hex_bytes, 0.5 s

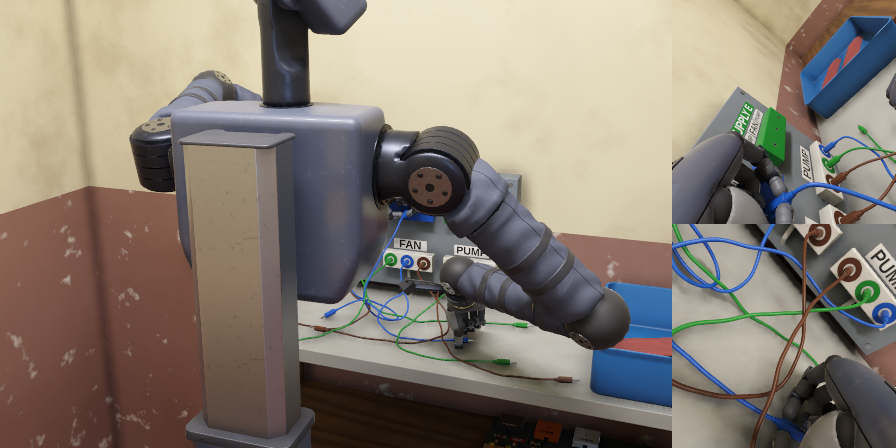R 244 677 1413, 9 100 2, 20 -3 98, 4, tips 17 33 106, 18 61 108, 7 44 75, -10 40 66, -22 39 60. L 153 468 1632, 40 91 10, -88 36 30, 0, tips 18 -36 106, 19 -57 108, 6 -45 63, -11 -43 56, -22 -41 51. Base. Camera 673, 0 28 96, 100 2 0

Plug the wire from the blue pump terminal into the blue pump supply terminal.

800800800800800800FFF8168AF78C82D74178C8017FF7D78007FF7DF80C8007D987780C7D57FC7E48D5F1A7F18778227EE76C838800800800800800800800800800800800800
